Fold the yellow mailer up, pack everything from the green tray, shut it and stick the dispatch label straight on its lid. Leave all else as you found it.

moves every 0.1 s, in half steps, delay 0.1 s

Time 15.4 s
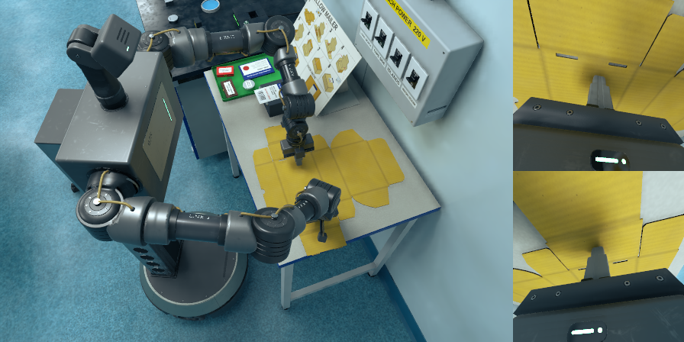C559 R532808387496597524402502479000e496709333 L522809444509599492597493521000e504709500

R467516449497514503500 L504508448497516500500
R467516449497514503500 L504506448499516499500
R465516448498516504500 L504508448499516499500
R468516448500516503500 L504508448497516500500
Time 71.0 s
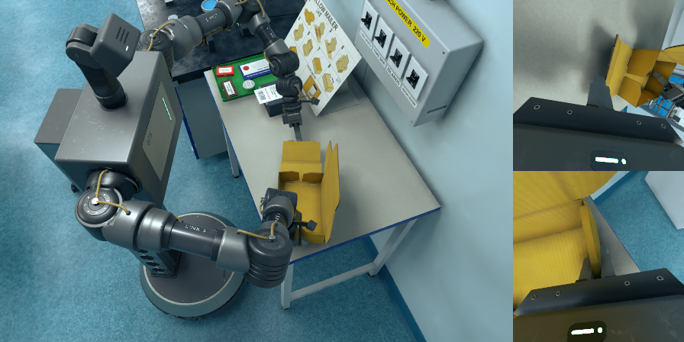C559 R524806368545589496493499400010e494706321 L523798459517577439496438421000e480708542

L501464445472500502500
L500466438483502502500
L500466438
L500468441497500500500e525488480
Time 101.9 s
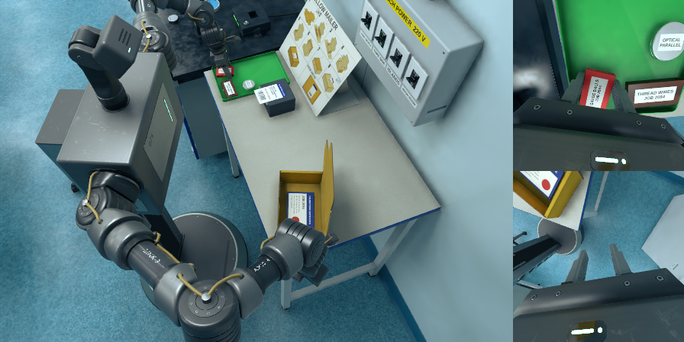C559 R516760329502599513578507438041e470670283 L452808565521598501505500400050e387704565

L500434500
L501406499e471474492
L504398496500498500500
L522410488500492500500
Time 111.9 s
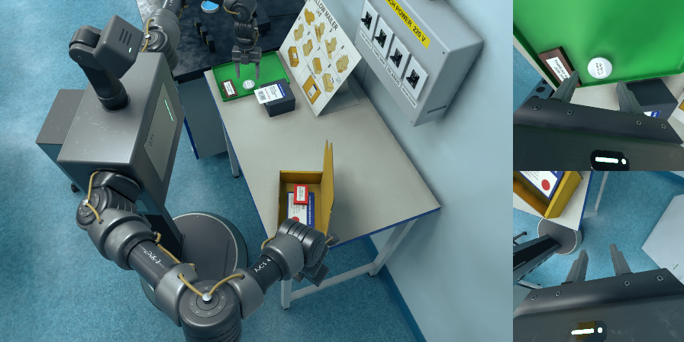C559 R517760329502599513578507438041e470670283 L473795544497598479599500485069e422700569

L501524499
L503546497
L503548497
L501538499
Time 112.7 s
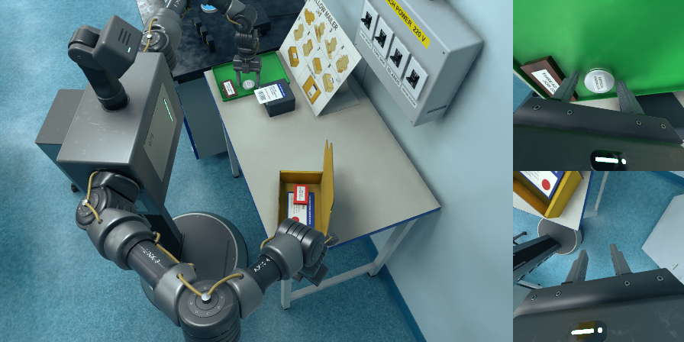C559 R516760329502599513578507438041e470670283 L474808544497598479599500485069e429701568

hold
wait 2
L500500500500500500496
L500500500
hold
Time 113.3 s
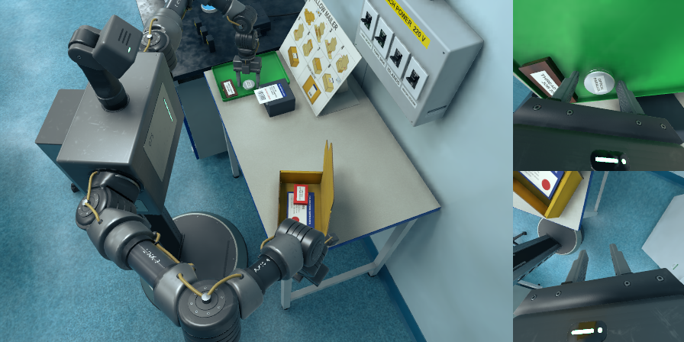C559 R516760329502599513578507438041e470670283 L474808544497598479599500485069e429701568

L500500500500500500496
hold
L500498500500500500496
hold
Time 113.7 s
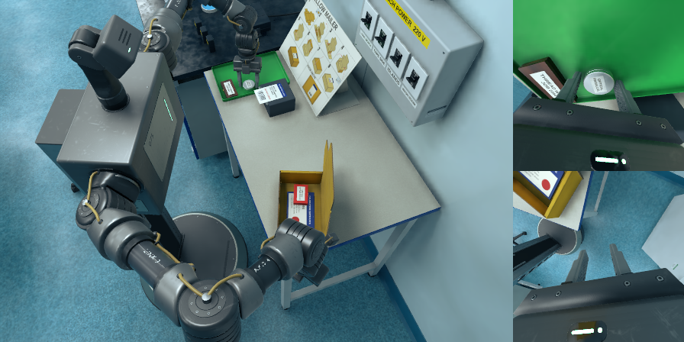C559 R516760329502599513578507438041e470670283 L474808544497598479599500485061e429701568

L500500500500500500496
hold
L499500499500500500496
hold
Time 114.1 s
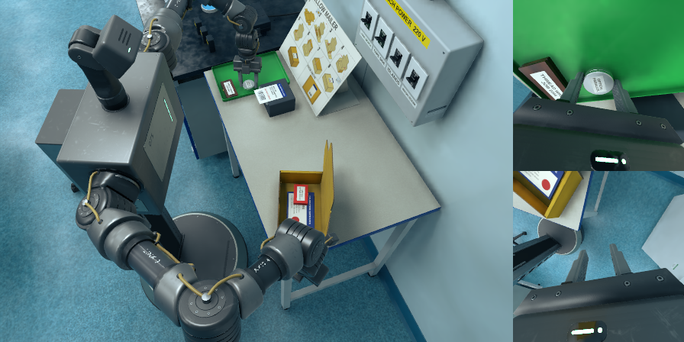C559 R516760329502599513578507438041e470670283 L474808544497598479599500485053e429701568

hold
hold
L500500500500500500496
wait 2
L500466500
L500432500
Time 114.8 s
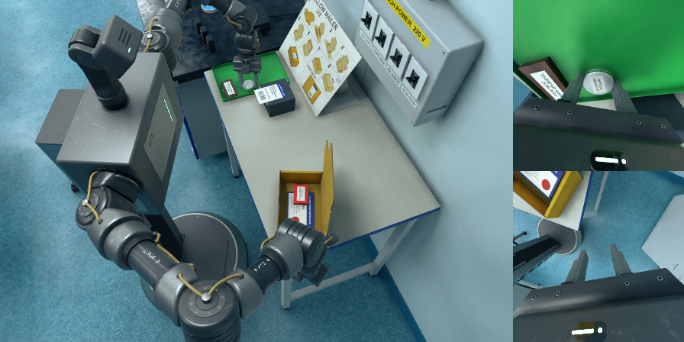C559 R516760329502599513578507438041e470670283 L474808544497598479599500485051e429701568

L501404499
L503396494
L521408481
L543432464
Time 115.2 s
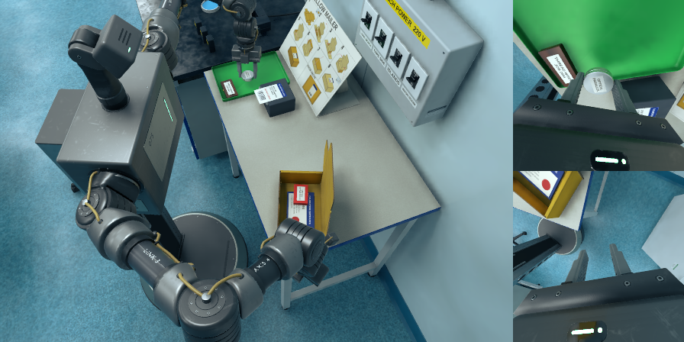C559 R516760329502599513578507438041e470670283 L474791543498598479599499485051e421700569

L572462439500500503500
L594486422
L604498407500498500500
L605500398
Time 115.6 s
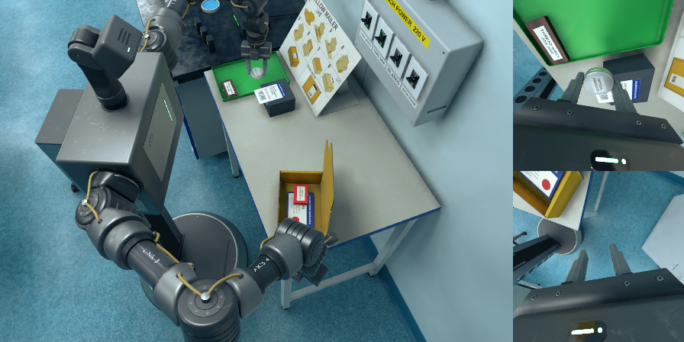C559 R516760329502599513578507438041e470670283 L487782533496598480599501485051e435697567

L595500394499498499500
L583500386500498500500
L568500375500496500500
L554500366
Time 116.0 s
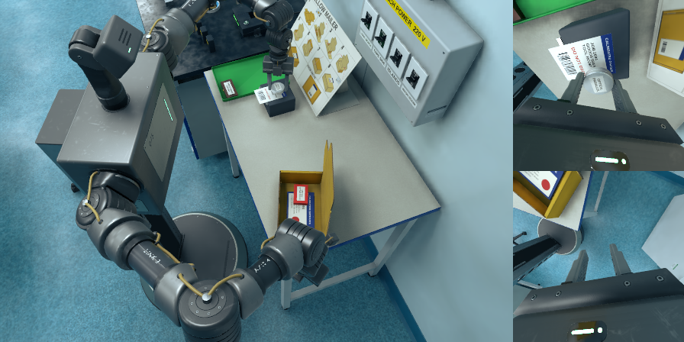C559 R516760329502599513578507438041e470670283 L508782507497598480599501487051e466695553

L534500363499498499500e591498433
L521500361499498499500e587498429
L514498359e584502420
L510500357500498500500e585506409
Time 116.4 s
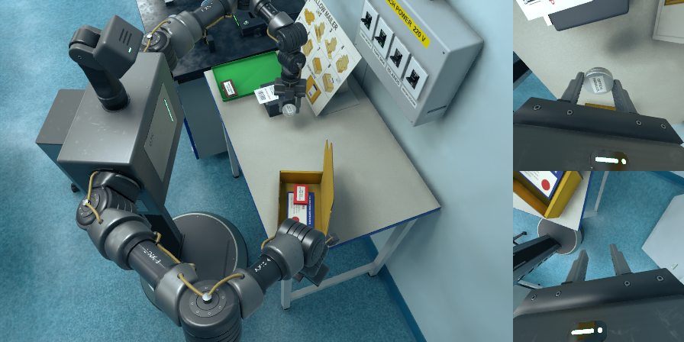C559 R517760329502599513578507438041e470670283 L515782483497598480599500489051e480695542

L509500356e579508397
L509500359500498500500e571506391
L509500362e565506391
Re501496501 L508500367499498499500e553506389
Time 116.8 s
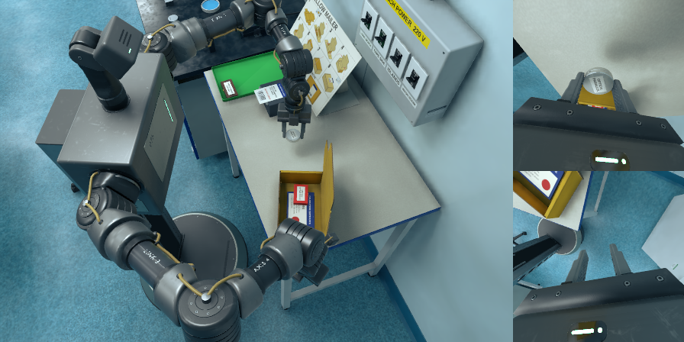C559 R517760329502599513578507438041e470670283 L517783453497598480599501490051e497697521

L508500367e547508383
L507500366499498499500e539502377
L506504367
L508500367499498499500
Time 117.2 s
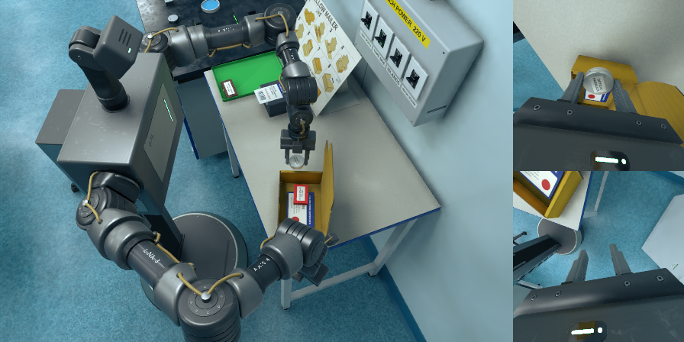C559 R516760329502599513578507438041e470670283 L518783426498598480600500491051e506698497

L506502367
L505500370500498500500
L506500388500498500500
L505500411
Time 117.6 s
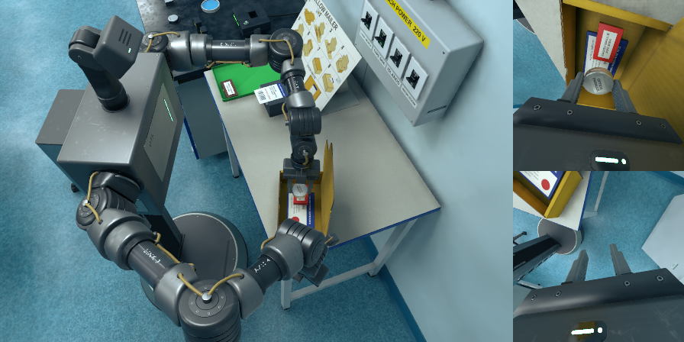C559 R517760329502599513578507438041e470669283 L519783399498598480600501492051e509699470

L503500451
hold
hold
hold
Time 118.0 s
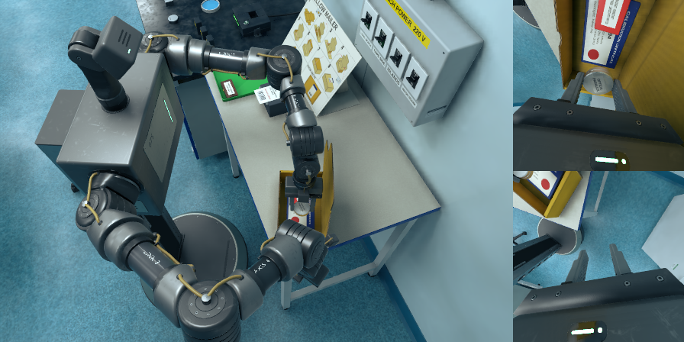C559 R516760329502599513578507438041e470669283 L520783386498598480600501493051e508700458

hold
L499524499e497508500
L500552500
L499574501
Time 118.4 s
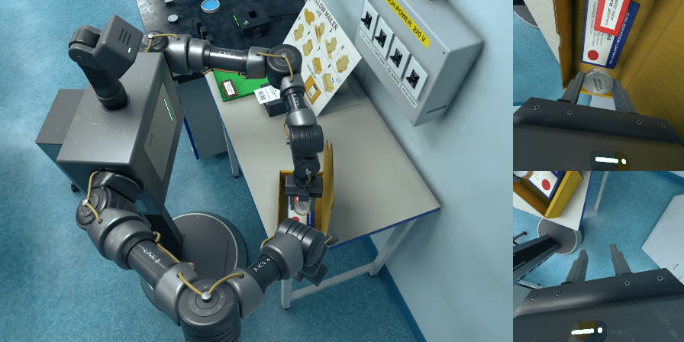C559 R516760329502599513578507438041e470669283 L520787387498598479600501493051e507702457

L501578504499498499500
L500568503
L500552503
L499536501
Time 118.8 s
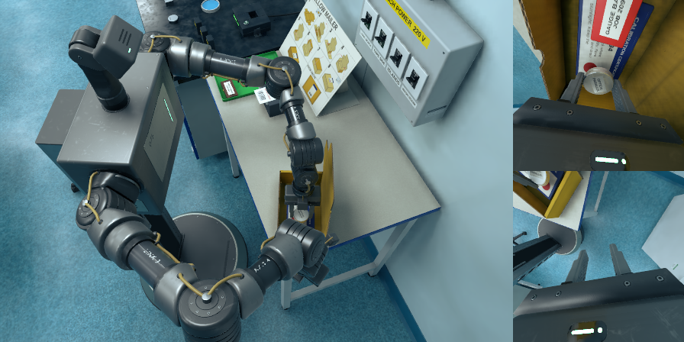C559 R517760329502599513578507438041e470669283 L520801387498598479600500493051e506712457

L499526499
L499514499
hold
hold
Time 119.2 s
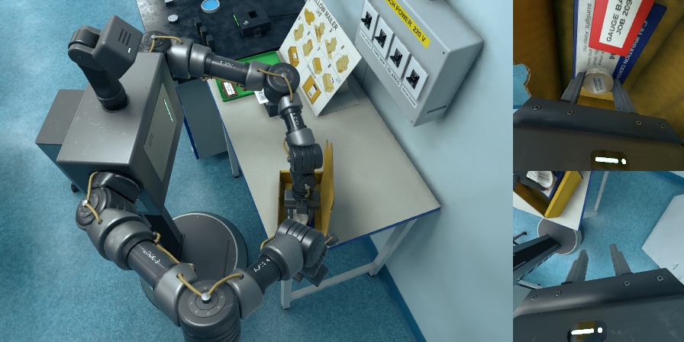C559 R516760329502599513578507438041e470669283 L520806387499598479600500494051e506714456

hold
L499500501500500500514
hold
L500500500
hold
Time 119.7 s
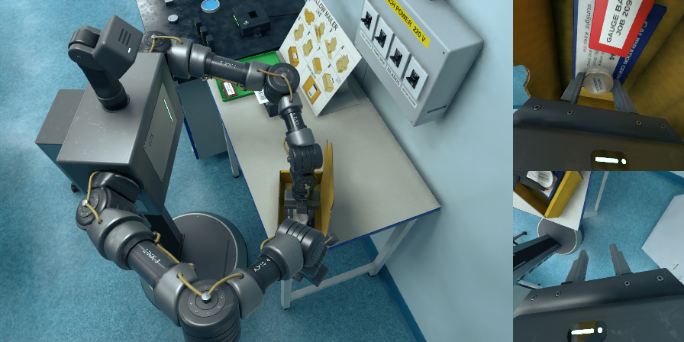C559 R516760329502599513578507438041e470669283 L520806387499598479600500494058e506715456

hold
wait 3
L500482500
L500452500
L500420503e511444515
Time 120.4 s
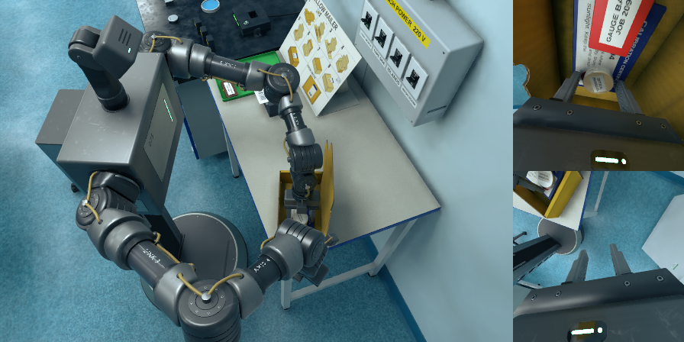C559 R516760329502599513578507438041e470669283 L520805387499598479600500494065e506714456

L498404504e511428515
L498410521e512438527
L497432544500498500500
L497464579500496500500
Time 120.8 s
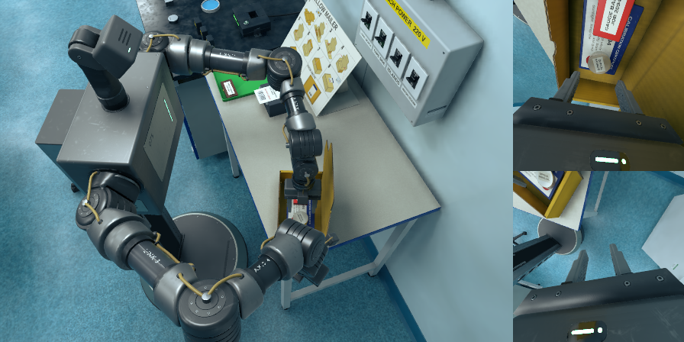C559 R516760329502599513578507438041e470669283 L520787388499598479600500494065e508701460

L497482612500494500500
L494494633501492501500
L493498643501492501500e487492634
L493498643501492501500
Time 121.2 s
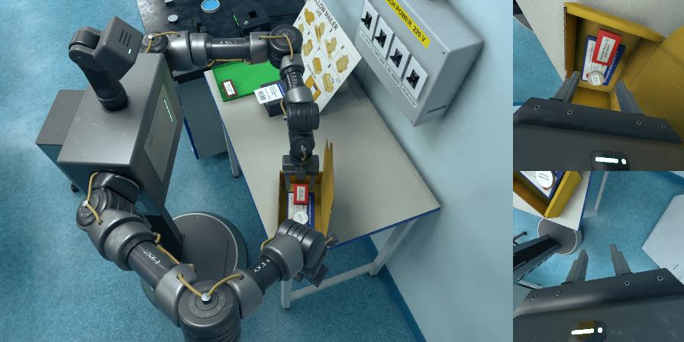C559 R517760329502599513578507438041e470669283 L519782409500598479600499498065e509699481

L491496641500492500500
L489498638500494500500
L487498640501492501500
L481498642501492501500e437490623
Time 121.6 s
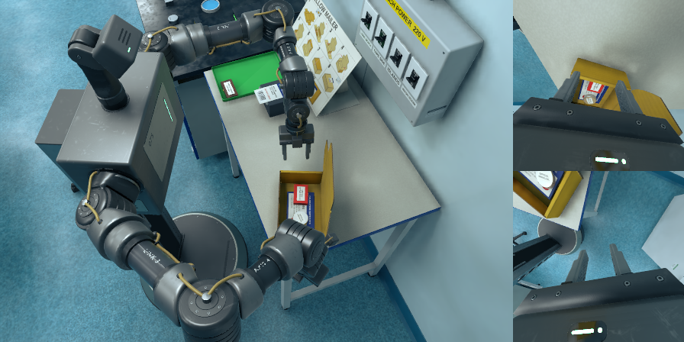C559 R516760329502599513578507438041e470669283 L518782437502598479600499503065e502698509

L476498639500492500500e428488620
L467498636500492500500
L462498636501490501500
L455500634501490501500
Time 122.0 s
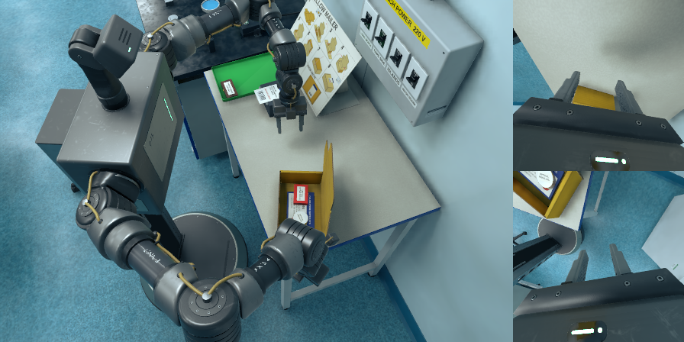C559 R517760329502599513578507438041e470669283 L512781470503598479600499510065e483697540

L451498630500490500500
L444500631500490500500
L435500625501490501500
L424500616501490501500
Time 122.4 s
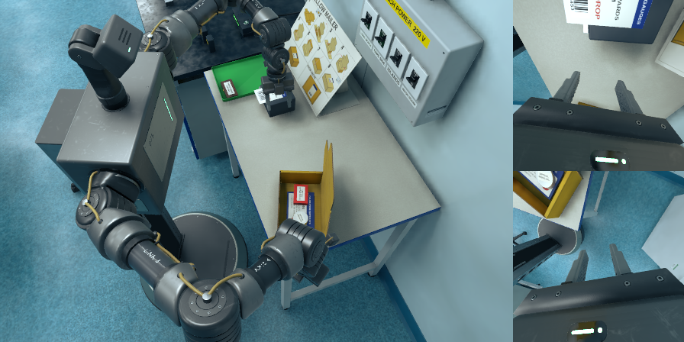C559 R517760329502599513578507438041e470669283 L502781497504598479599499517065e459697558

L412498608500488500500
L400498598500488500500
L390498587501488501500
L385498579501488501500e345508518
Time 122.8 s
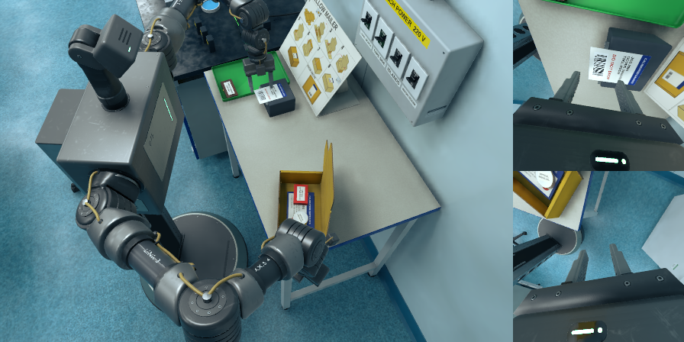C559 R517760329502599513578507438041e470669283 L486781516506598480597500524065e436698566

L382500570500488500500e340508506
L391514559500490500500e356500494
L415534546500492500500
L445558532
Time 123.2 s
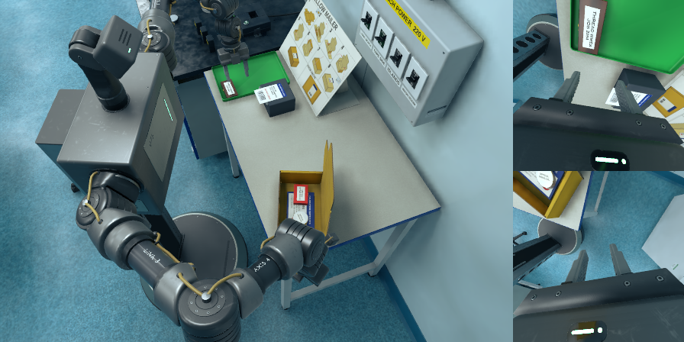C559 R516760329502599513578507438041e470669283 L462781531507598480595499532065e404698568

L474572516
L493562507
L499532501
hold
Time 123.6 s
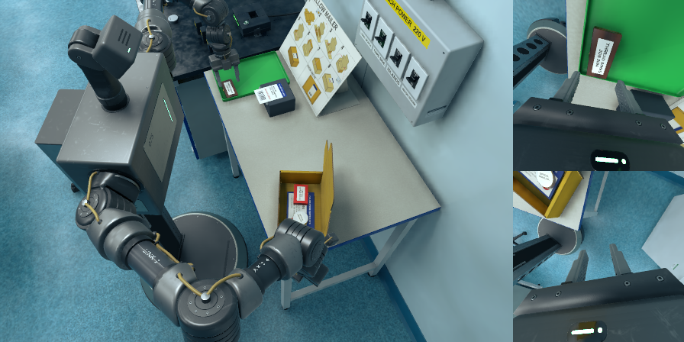C559 R516760329502599513578507438041e470669283 L455794535507598480594500533065e399698568

hold
hold
hold
hold
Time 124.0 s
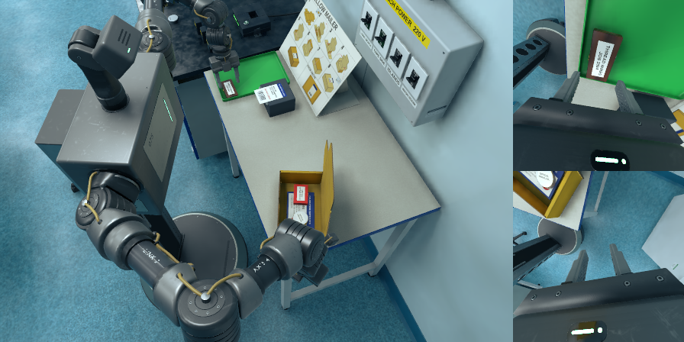C559 R516760329502599513578507438041e470669283 L454795535507598481594500534065e399698568

L503500500
L504500499
hold
hold
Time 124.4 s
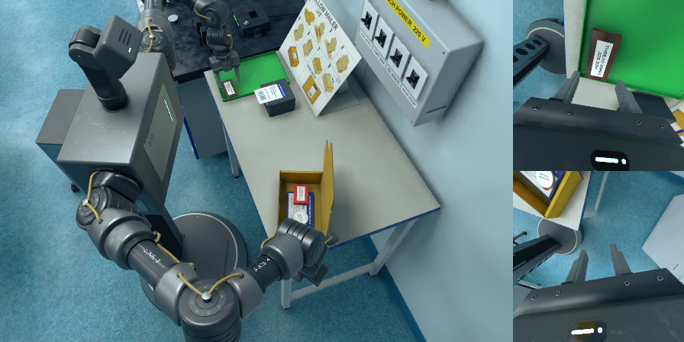C559 R516760329502599513578507438041e470669283 L455795535507598481594500534065e400698568

hold
L497524511500498500495
L494546517
L494550517e517508501
